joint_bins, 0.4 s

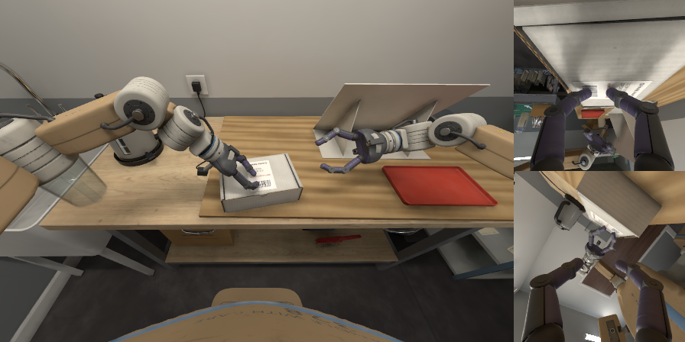R joints 75 51 -78 75 -44 62 -80, 443 -181 167, -7 98 -19, -83 -16 -53, 49, tips 0 -33 146, 0 33 147. L joints 83 24 -74 100 -66 -3 -6, 416 8 98, 12 -60 -79, 98 19 1, 21, tips 0 18 145, 0 -19 146. Torso joints 516. Base. Head 0 48. Camera 99 -1 483, 67 0 -75, 0 -100 0

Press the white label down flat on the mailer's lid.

128 128 129 129 128 128 128 100 128 128 128 128 128 128 134 128 132 130 123 132 134 46 128 129 129 128 128 128 128 128 128 128 128 128
